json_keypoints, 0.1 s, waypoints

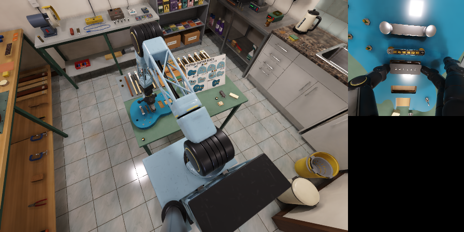R 707 22 67, 3 -1 -100, 100 -2 3, 77, tips 0 -53 176, 30 101 174, 0 48 178, -30 98 174. Camera -2 172 1117, 43 -23 -87, -48 -88 0
{"arm": {"points": [703.1, 23.4, 186.6, 658.0, 23.1, 65.2, 755.4, 21.1, 68.1], "thumb": [0.0, -52.8, 175.9], "index": [30.3, 101.3, 173.7], "middle": [0.0, 48.0, 178.2], "ring": [-30.3, 98.4, 174.1]}}

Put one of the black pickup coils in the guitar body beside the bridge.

{"arm": {"points": [703.1, 22.6, 186.6, 665.4, 22.2, 65.3, 748.3, 20.5, 68.0], "thumb": [0.0, -48.4, 175.9], "index": [30.3, 101.2, 173.8], "middle": [0.0, 42.4, 177.7], "ring": [-30.3, 98.0, 174.3]}}
